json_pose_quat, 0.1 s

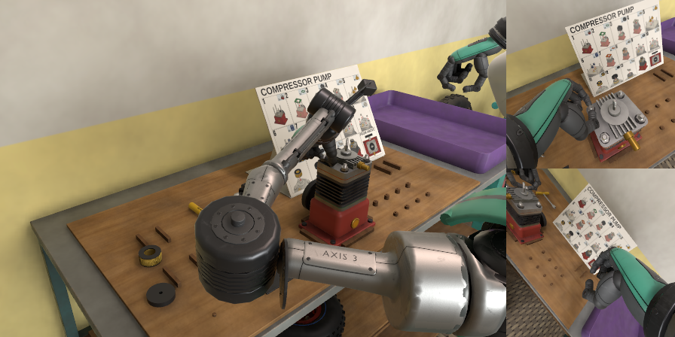R 418 -342 286, 0 1 -100, 93 38 1, 6, tips 17 32 106, 18 62 108, 6 44 74, -10 40 66, -21 39 59. L 505 29 180, -2 -43 -90, -99 11 -2, 3, tips 19 -34 107, 18 -58 108, 6 -45 64, -10 -43 56, -22 -41 51. Base. Camera -26 659 578, 69 -56 -46, -63 -78 1
{"right": {"position": [0.418, -0.342, 0.286], "rotation": [0.000, 0.559, 0.829, 0.003], "gripper": 0.006, "thumb": [0.017, 0.032, 0.106], "index": [0.018, 0.062, 0.108], "middle": [0.006, 0.044, 0.074], "ring": [-0.010, 0.040, 0.066], "little": [-0.021, 0.039, 0.059]}, "left": {"position": [0.505, 0.029, 0.180], "rotation": [0.155, 0.650, -0.727, 0.155], "gripper": 0.003, "thumb": [0.019, -0.034, 0.107], "index": [0.018, -0.058, 0.108], "middle": [0.006, -0.045, 0.064], "ring": [-0.010, -0.043, 0.056], "little": [-0.022, -0.041, 0.051]}, "base": [0.000, 0.000, 0.000]}

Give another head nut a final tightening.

{"right": {"position": [0.418, -0.342, 0.285], "thumb": [0.018, 0.032, 0.107], "index": [0.018, 0.061, 0.108]}, "left": {"position": [0.505, 0.028, 0.178], "rotation": [0.158, 0.638, -0.738, 0.153], "gripper": 0.001, "thumb": [0.020, -0.055, 0.094], "index": [0.023, -0.039, 0.095], "little": [-0.021, -0.041, 0.051]}}
